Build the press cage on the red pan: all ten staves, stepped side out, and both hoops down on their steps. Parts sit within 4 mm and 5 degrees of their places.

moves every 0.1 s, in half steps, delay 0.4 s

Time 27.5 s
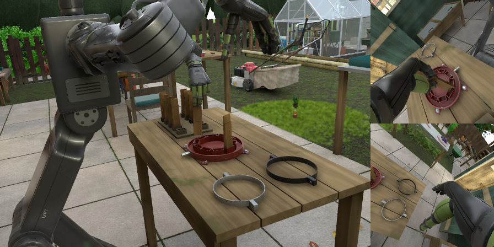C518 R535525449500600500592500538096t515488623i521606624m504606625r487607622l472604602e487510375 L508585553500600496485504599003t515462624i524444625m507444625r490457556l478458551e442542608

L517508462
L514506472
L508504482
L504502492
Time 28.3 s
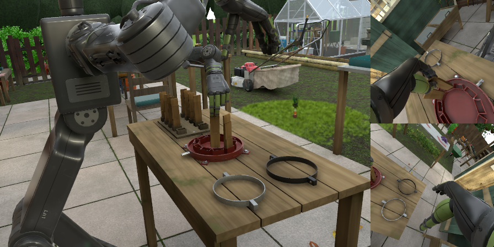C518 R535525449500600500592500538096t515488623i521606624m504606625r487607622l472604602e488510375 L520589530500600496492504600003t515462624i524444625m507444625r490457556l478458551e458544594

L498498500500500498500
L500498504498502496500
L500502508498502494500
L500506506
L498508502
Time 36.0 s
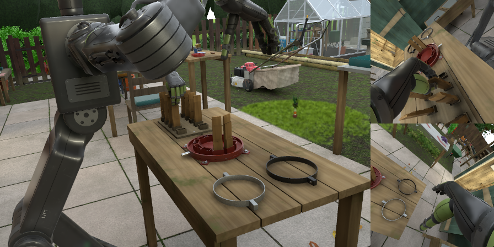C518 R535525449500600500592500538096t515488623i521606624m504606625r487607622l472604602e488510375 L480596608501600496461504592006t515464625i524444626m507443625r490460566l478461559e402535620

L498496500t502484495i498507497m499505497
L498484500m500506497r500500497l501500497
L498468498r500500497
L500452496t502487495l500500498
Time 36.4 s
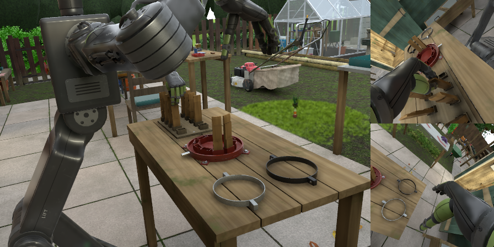C518 R535525449500600500592500538096t515488623i521606624m504606625r487607622l472604602e488510375 L480596608501600496461504592004t514463624i524446626m506444625r490460565l479461559e402536620

L506444492500496500500r500500497l500500498
L524458472500486500500
L543480449500476500500t503487496m499507497r500499497l500499498
L557494433500468500500e524504500
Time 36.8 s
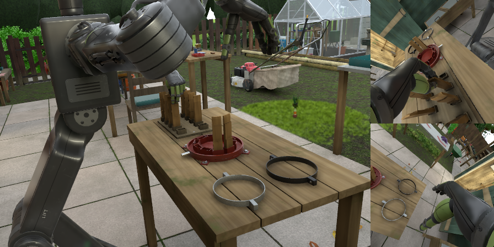C518 R535525449500600500592500538096t515488623i521606624m504606625r487607622l472604602e488510375 L480592608501600496461505592003t514462624i524445626m506443625r491460561l479461555e401534621

L563498427502466500500
L565498427502464500500r499499499l500499499
L565498425500464498500
L563500425500464498500
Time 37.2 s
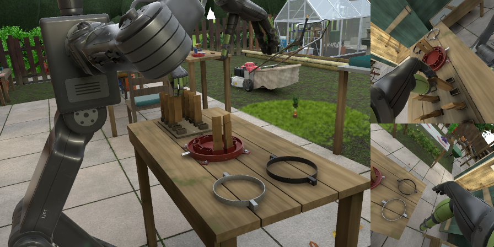C518 R535525449500600500592500538096t515488623i521606624m504606625r487607622l472604602e488510375 L487585600502600496449505586003t514462624i524445626m506443625r491460558l479460553e404533621

L563498427500464500500r500499499l500499499
L563498429500464500500
L565500427500462498500
L565500427500462498500
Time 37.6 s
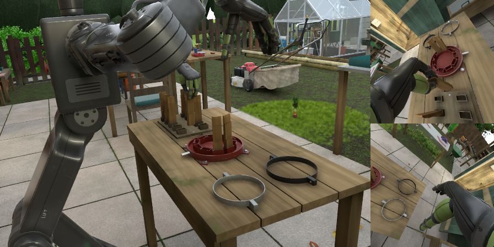C518 R535525449500600500592500538096t515488623i521606624m504606625r487607622l472604602e488510375 L500585586503600497431504572003t514462624i524445626m506443625r490459557l478459552e411536620

L563498427500464498500e579516465
L561498431502466498500
L557500435502470498500
L547504447500478500500
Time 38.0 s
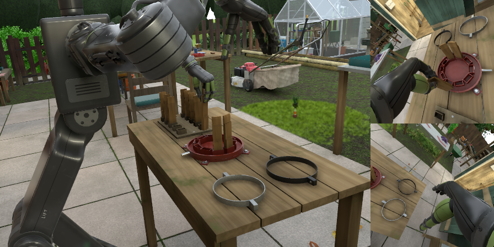C518 R535525449500600500592500538096t515488623i521606624m504606625r487607622l472604602e488510375 L517586568503600498412504547003t514462624i524445626m506443625r490458556l478458551e429541614

L537508457500488500500
L529508468
L522508474
L514504484
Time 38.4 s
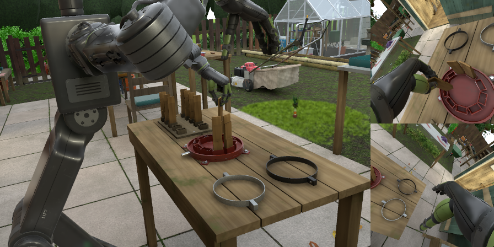C518 R535526449500600500592500538096t515488623i521606624m504606625r487607622l472604602e488510375 L530586553504600499404504526003t514462624i524445626m506443625r490458556l478458551e446545605

L506502490
L502500496
hold
hold
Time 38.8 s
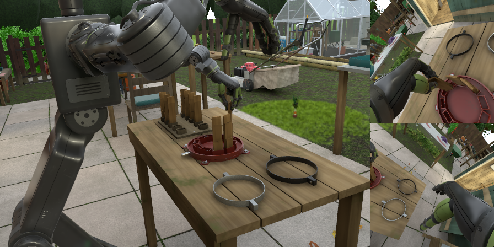C518 R535525449500600500592500538096t515488623i521606624m504606625r487607622l472604602e488510375 L537588546504600499403504523003t514462624i524445626m506443625r490458556l478458551e452546599

hold
hold
hold
L496498504
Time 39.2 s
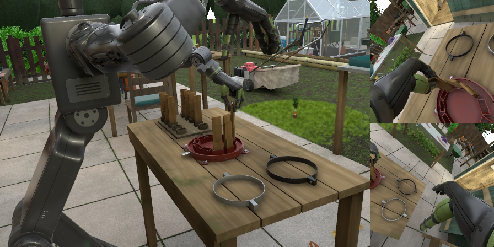C518 R535525449500600500592500538096t515488623i521606624m504606625r487607622l472604602e488510375 L538589545504600499403504523003t514462624i524445626m506443625r490458556l478458551e452547598

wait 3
L496496500
hold
L496496500500498496500
L492496496498496492500
L488498492498492492500
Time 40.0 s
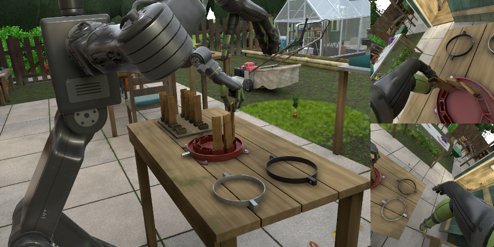C518 R535525449500600500592500538096t515488623i521606624m504606625r487607622l472604602e488510375 L538589545504600499403504523003t514462624i524445626m506443625r490458556l478458551e452547599

L490500494500492492500
L494504498
L496508500
L498510502
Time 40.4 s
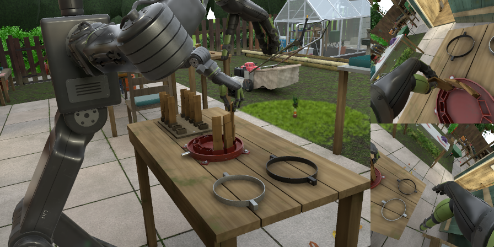C518 R535526449500600500592500538096t515488623i521606624m504606625r487607622l472604602e488510375 L537589544507600499403507521003t514462624i524445626m506443625r490458556l478458551e451547599

L498510500
L496508500
L496508500
L498508502
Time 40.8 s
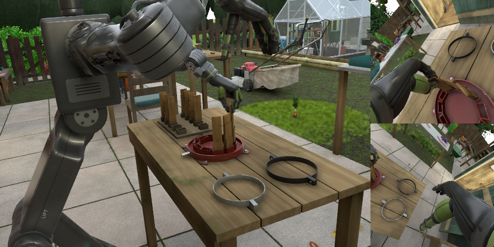C518 R535525449500600500592500538096t515488623i521606624m504606625r487607622l472604602e488510375 L536590544510599499402510518003t514462624i524445626m506443625r490458556l478458551e450550599

L498508502
L498508500
L498510500
L498510502
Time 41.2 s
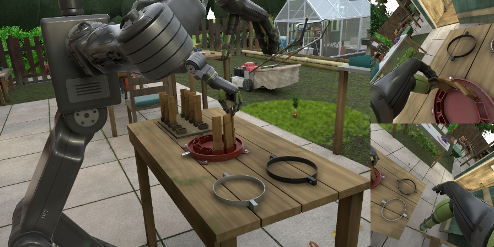C518 R535525449500600500592500538096t515488623i521606624m504606625r487607622l472604602e488510375 L536593543510600499402510518003t514462624i524445626m506443625r490458556l478458551e449551598

L496508502
L496506500
hold
hold
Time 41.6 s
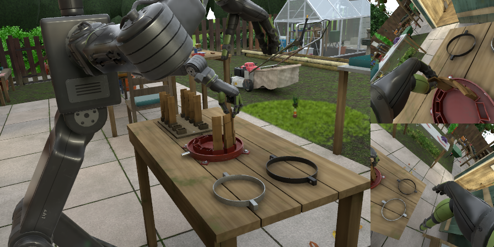C518 R535525449500600500592500538096t515488623i521606624m504606625r487607622l472604602e488510375 L536595543510600499402510518003t514462624i524445626m506443625r490458556l478458551e449552598

Lt502489497i499507498r500499500
Lt501495499i500503499m500503499
Lt500501500i500499500m500499500r500501500
Lt500503500i500497500m500497500r500501500
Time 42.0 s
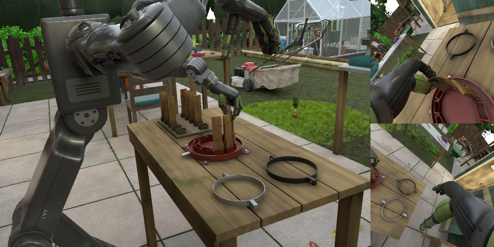C518 R535525449500600500592500538096t515488623i521606624m504606625r487607622l472604602e488510375 L536597543510599499402510518004t514463625i524445626m506443625r490457556l478458551e449553598

Lt500504500i500495500m500495500
Lt501506499i499492499m500494500r500500503l500502503
Li499495499m500497500r500501503l500501503
Lt501502500i500497500r500501507l501502505
Ll500500503
L498488502l500500503e504488504
L498474502r500500502l500500502
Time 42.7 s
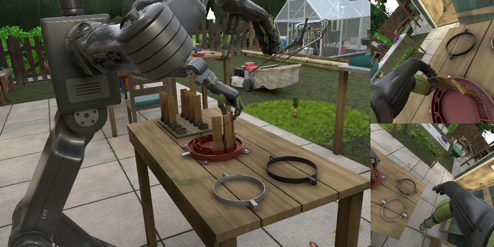C518 R535526449500600500592500538096t515488623i521606624m504606625r487607622l472604602e488510375 L536597543510600499402510518015t515468624i524438625m506437625r490458558l478459552e449553598

L498450502r500500502
L494432506498502500500i500501500l500500501
L486434528500510500500r500500502l500500501
L475450554500520502500
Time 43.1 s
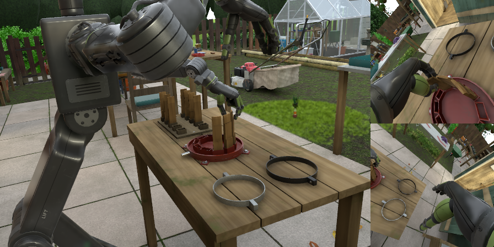C518 R535525449500600500592500538096t515488623i521606624m504606625r487607622l472604602e488510375 L536595544510599499402510518017t515469624i524437626m506437625r490459564l478460557e449551599

L467472577500530502500l501501501
L463490587498534502500l501501501
L461498589498534502500
L461498589500536502500
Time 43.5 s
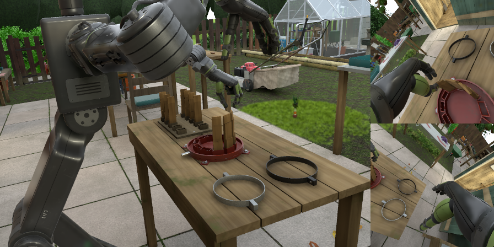C518 R535526448500600500592500538096t515488623i521606624m504606625r487607622l472604602e487510375 L535583547510600499403510523017t515469624i524437626m506437625r490460566l478460558e446544605

L461498589500536502500
L461500589500536502500
L463500589502536502500
L463498589502536502500
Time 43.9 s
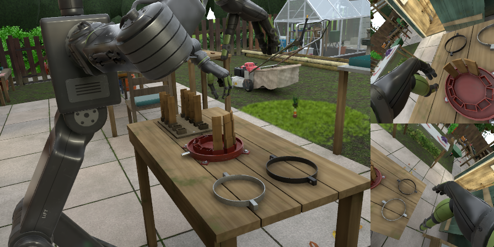C518 R535525449500600500592500538096t515488623i521606624m504606625r487607622l472604602e487510375 L527580567508600496412509546017t515469624i524438626m506437625r490460567l479461559e433539614

L461498589500536502500e492488506
L461498589500536502500
L463498591502536502500
L463500587502536502500
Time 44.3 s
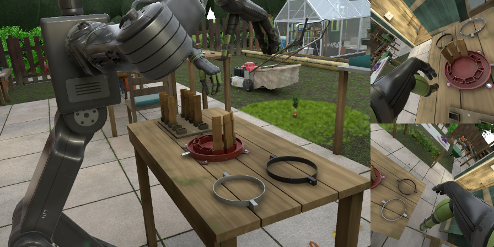C518 R535525449500600500592500538096t515488623i521606624m504606625r487607622l472604602e487510375 L520580584506600495425507565017t515469624i524438626m506437625r490460567l479461559e427538616

L467516575502530500500
L475536560502524500500
L485550534502516500500
L494554510
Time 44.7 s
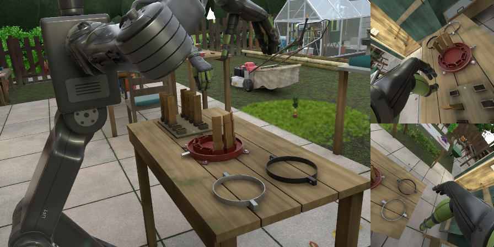C518 R535525449500600500592500538096t515488623i521606624m504606625r487607622l472604602e487510375 L510581606503600494448506585017t515469624i524438626m506437625r490460567l479461559e427535617

L498548500
L498534498
L500516500
L498504500
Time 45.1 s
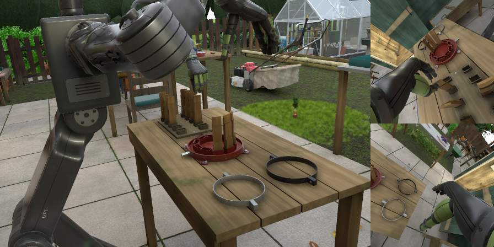C518 R535525449500600500592500538096t515488623i521606624m504606625r487607622l472604602e487510375 L506589617502600495461506592017t515469624i524438626m506437625r490460567l479461559e431538614

hold
hold
hold
hold
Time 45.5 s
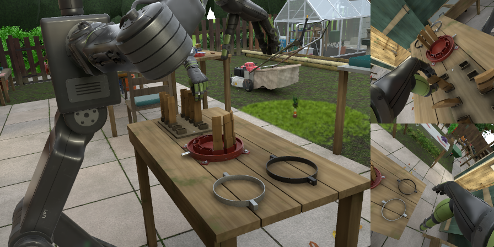C518 R535525449500600500592500538096t515488623i521606624m504606625r487607622l472604602e487510375 L506596617502600495461505592017t515469624i524438626m506437625r490460567l479461559e432540613

hold
L500498498
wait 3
L496496498
L494496496502498500500t500495500i500506500m500504500
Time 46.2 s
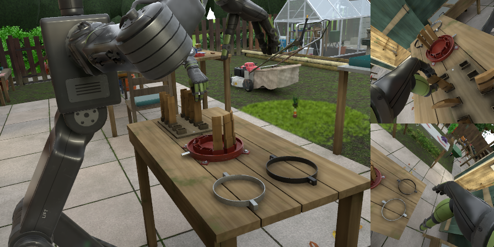C518 R535525449500600500592500538096t515488623i521606624m504606625r487607622l472604602e487510375 L506596617502600495461505592017t515469624i524438626m506437625r490460567l479461559e432540613

hold
Lt500495500i500506500m500504500
Lt500495500i500506500m500504500
Lt500495500i500506500m500504500
Lt500499499i499503499m501500500
L498498500t500494498i498504498m500501499r500500499
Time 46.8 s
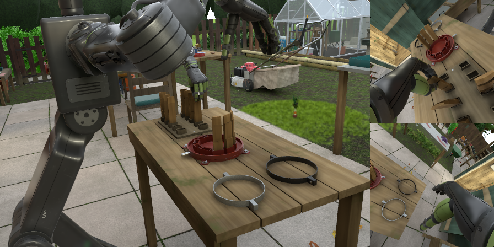C518 R535525449500600500592500538096t515488623i521606624m504606625r487607622l472604602e487510375 L506596617502600496460504592008t515465624i524443626m506441625r490460567l479461559e431540614

Lt501488496i498506497m500503498r500500497l500500498
L498496500t502485495i498507497m499505497
L498482500t502487495r500500497l501500497
L498464498t502487495i498508497m500506498r500500497e500480508
